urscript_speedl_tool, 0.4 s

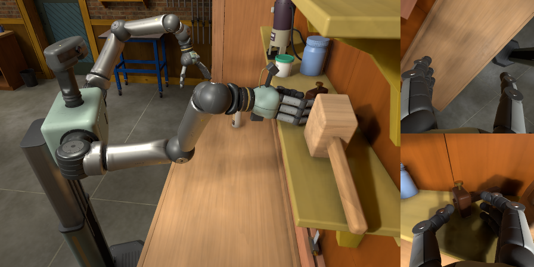R 258 321 580, 98 14 16, 16 1 -99, 50, tips 0 -35 145, 23 33 146, 0 33 147, -23 32 146. L -37 547 1227, 22 96 -17, -87 12 -47, 126, tips 0 76 145, 23 -74 147, 0 -74 147, -23 -74 147. Camera 2009, -1 58 81, 100 2 0

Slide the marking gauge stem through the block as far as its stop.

speedl(in_tool([-0.004, 0.071, -0.150, 0.00, 0.00, 0.00]), a=5) # right
rq_move(154) # right
set_thumb([0.000, 0.000, 0.000]) # right
set_index([0.000, 0.000, 0.000]) # right
set_middle([0.000, 0.000, 0.000]) # right
set_ring([0.000, 0.000, 0.000]) # right
speedl(in_tool([0.003, 0.003, -0.001, 0.00, 0.00, 0.00]), a=5) # left
rq_move(0) # left
set_thumb([0.000, 0.000, 0.000]) # left
set_index([0.000, 0.000, 0.000]) # left
set_middle([0.000, 0.000, 0.000]) # left
set_ring([0.000, 0.000, 0.000]) # left
